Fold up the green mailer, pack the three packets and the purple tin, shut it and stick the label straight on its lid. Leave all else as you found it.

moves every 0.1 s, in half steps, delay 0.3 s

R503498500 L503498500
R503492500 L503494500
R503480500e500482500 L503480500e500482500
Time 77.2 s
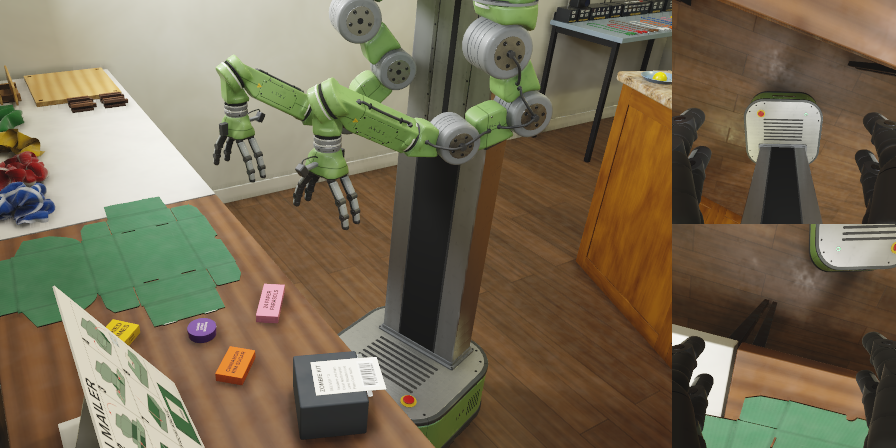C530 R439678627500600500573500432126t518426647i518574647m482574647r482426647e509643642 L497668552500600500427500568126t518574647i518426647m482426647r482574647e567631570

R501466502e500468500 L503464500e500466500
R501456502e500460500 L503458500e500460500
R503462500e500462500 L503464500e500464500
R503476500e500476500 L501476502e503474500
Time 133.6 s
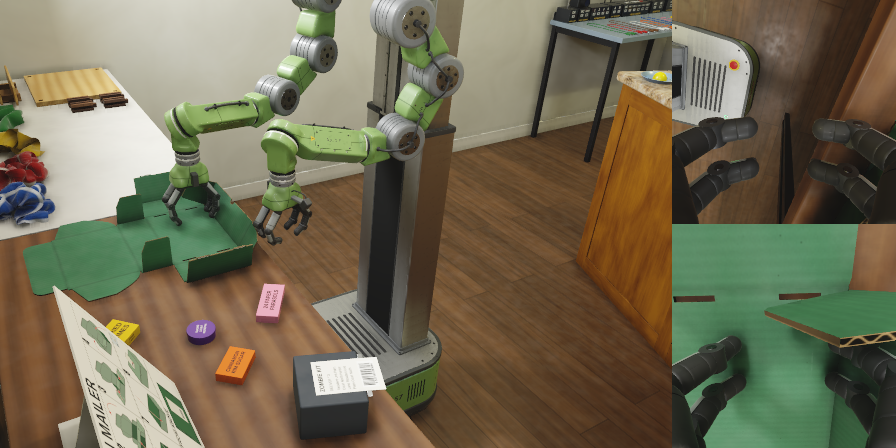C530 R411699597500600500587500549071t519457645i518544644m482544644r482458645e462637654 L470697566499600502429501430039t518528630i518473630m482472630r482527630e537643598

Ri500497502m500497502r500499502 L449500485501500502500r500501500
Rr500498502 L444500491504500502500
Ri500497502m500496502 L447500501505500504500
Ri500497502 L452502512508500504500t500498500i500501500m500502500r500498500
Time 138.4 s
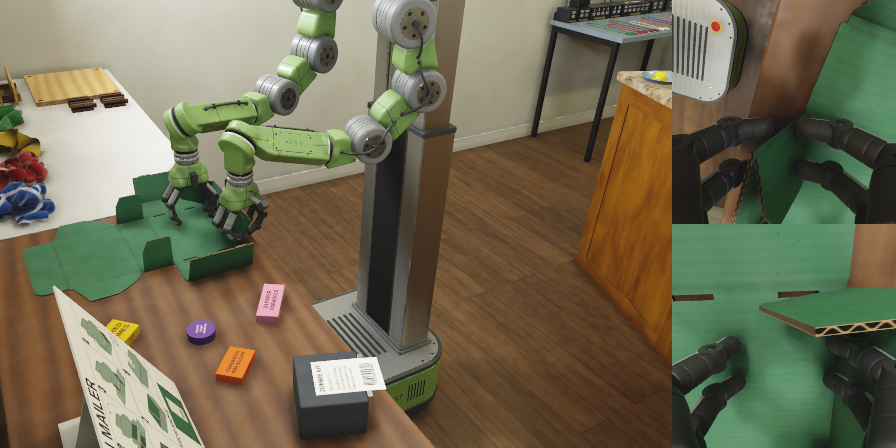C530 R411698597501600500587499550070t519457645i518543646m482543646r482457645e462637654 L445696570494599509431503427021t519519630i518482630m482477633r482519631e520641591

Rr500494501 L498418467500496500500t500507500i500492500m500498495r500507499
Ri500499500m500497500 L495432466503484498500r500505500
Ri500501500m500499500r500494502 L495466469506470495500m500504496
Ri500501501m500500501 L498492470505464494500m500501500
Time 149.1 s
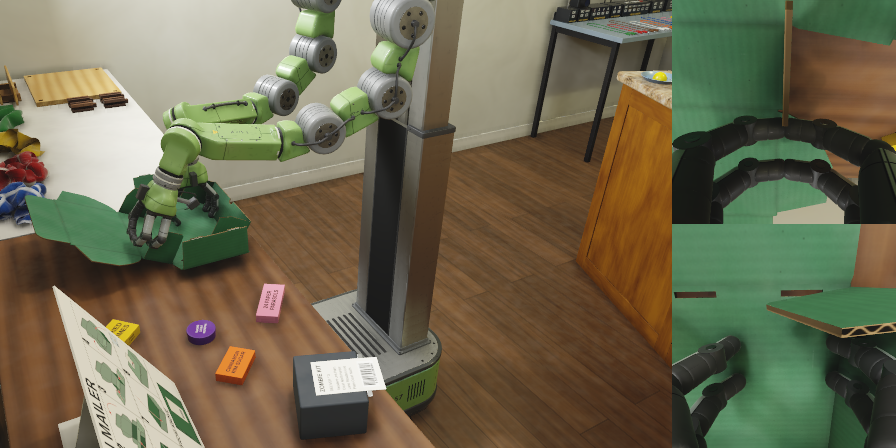C530 R411698597500600500587500550070t519457645i518543645m482545645r482457645e462637654 L398683538459588476550500413000t518505630i518495630m482495630r482507630e495632581

Rm500488500 L544508527
L542516524
Ri500513501m500488500 L537520520i500522483
Rm500488500r500497501 L532522517
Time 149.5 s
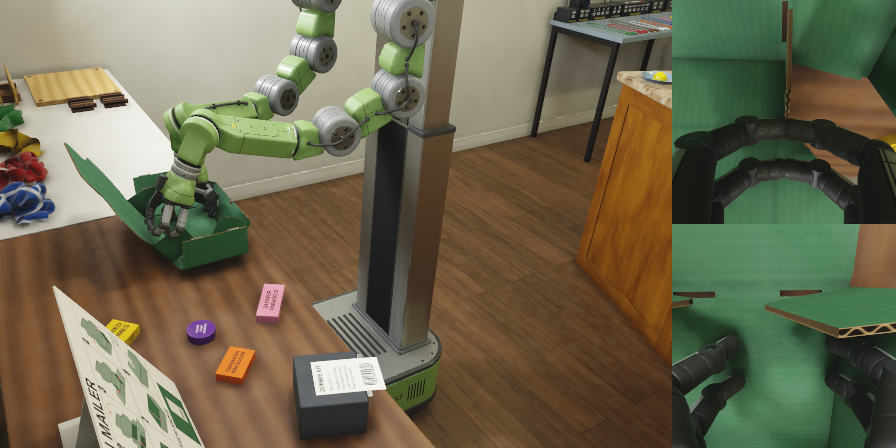C530 R411698597500600500587500550069t519457645i518542645m482544645r482456645e462637654 L407681543459588476550500413000t518505629i518496630m482495630r482507630e504635585

L524524512
Ri500514501 L516524508
Rr500498501 L508520504
hold
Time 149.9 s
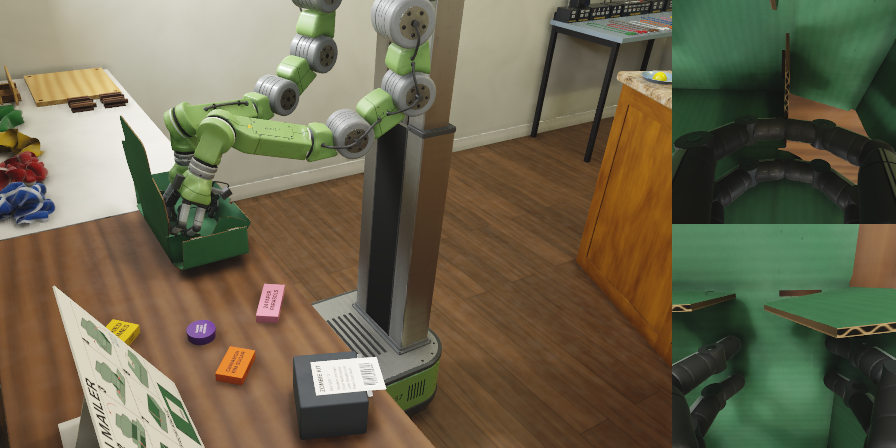C530 R411698597500600500587500550069t519457645i518542645m482543645r482456645e462637654 L414683547459588477550500413000t518505629i518495630m482495630r482507630e511637588

Ri500515501
Rr500499501
R507536507t500497501i500519501m500492502r500496502 Lr500476482
R507516507t500496501i500521501m500494503r500494502
R507492507t500497501i500522501m500495503
R505468504m500498502r500494502 Lr500478483
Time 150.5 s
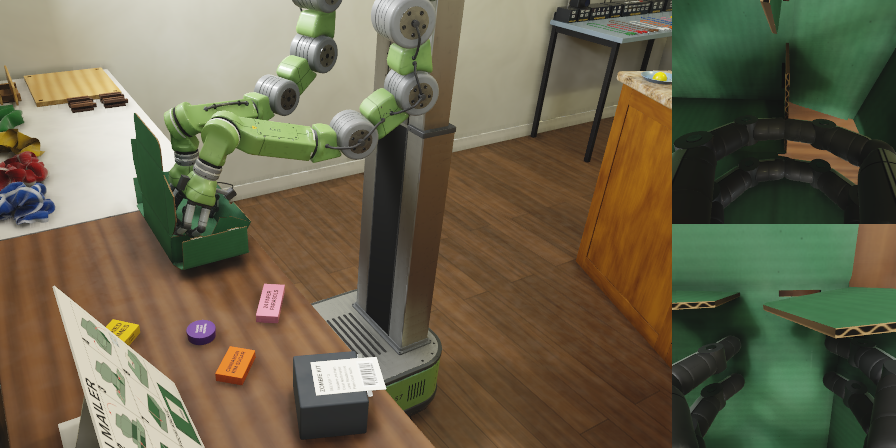C530 R411698597500600500587500550069t519457645i518542645m482543645r482456645e462637654 L415683548459588477550500413000t518505629i518495630m482495630r482507630e512638588

R498442501498504501500t500506496i500503500m500499496r500501500
R482430496498516501500t500510491i500491500m500496488r500509495
R467432492500530500500t500512487i500489500m500494484r500509496
R468452496502538499500t500511489i500489500m500494488r500510491
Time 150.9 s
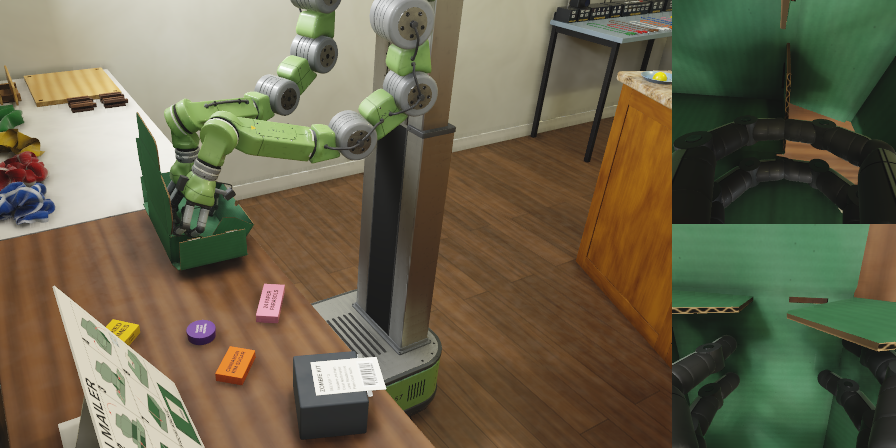C530 R412695597500600500587500550091t519453646i518560647m482538648r482450647e463636655 L414684547459588477550500413000t518505629i518495629m482496630r482505630e512638588

R478476504502538499500i500489496m500499493r500511486
R489488508500536500500i500488492m500498498r500511488
R493492507500538500500i500488486r500503493
R496496508500538500500i500488487r500502498
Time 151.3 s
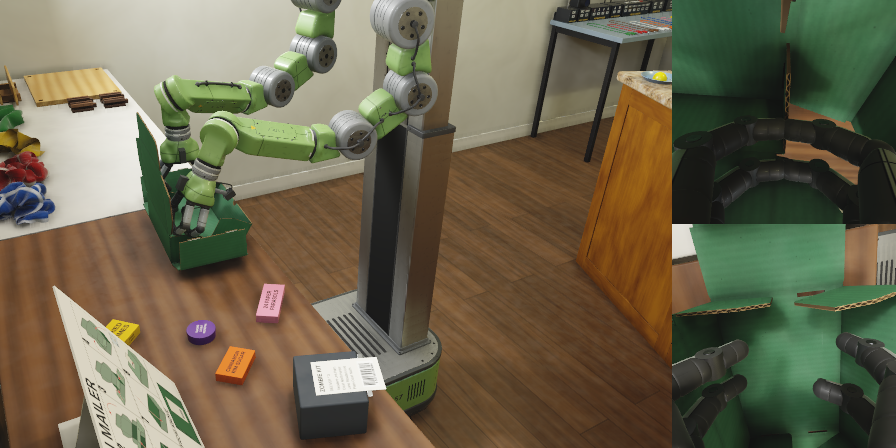C530 R406681597500600500596500528063t519469632i518548647m482530632r482463640e458629652 L414684547459588477550500413000t518505629i518495629m482496630r482505630e512638588

R493498507500538500500t500499504i500497501m500496499r500503499
R494498509500538500500t500502504i500491502m500488496r500512496
R494498509500536500500t500510498i500480496m500480491r500521491
R494498512500536500500t500515493i500473487m500479489r500522489
